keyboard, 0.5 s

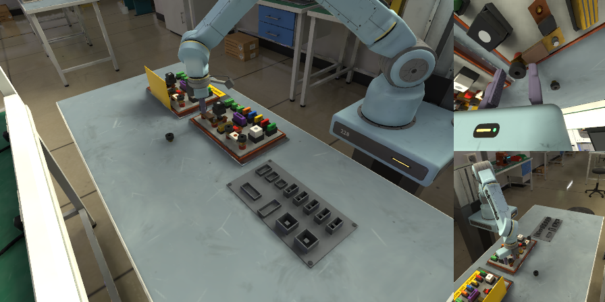R -106 467 762, 0 100 0, 20 0 -98, 41. Base. Camera 533, -4 65 76, 100 6 0

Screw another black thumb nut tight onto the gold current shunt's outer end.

> d14 w14 q62
